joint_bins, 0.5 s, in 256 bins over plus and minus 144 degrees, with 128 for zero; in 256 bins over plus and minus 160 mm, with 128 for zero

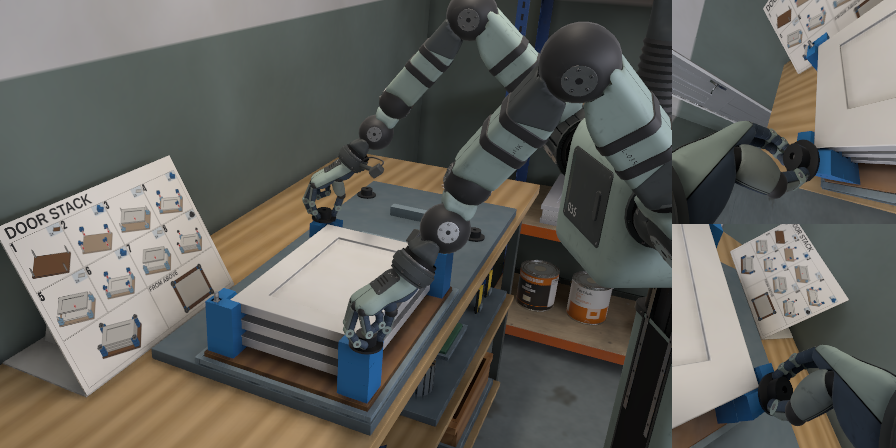R joints 141 10 -21 112 -17 8 -15, 521 -330 151, 2 0 -100, 100 -4 2, 23, tips 6 21 103, 20 53 105, 6 60 105, -8 36 47. L joints 142 3 27 123 35 12 25, 484 145 151, 1 0 -100, -97 -23 -1, 21, tips 19 -21 104, 18 -59 105, 5 -50 103, -8 -36 47. Torso joints 704. Base. Camera 615 995 716, -8 -91 -41, -100 7 3

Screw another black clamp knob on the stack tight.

128 124 131 129 136 129 142 22 128 126 129 128 129 128 128 129 128 128 128 128 128 133 126 129 121 131 113 16 128 131 129 128 127 128 128 126 129 128 128 128 128 128 128 128
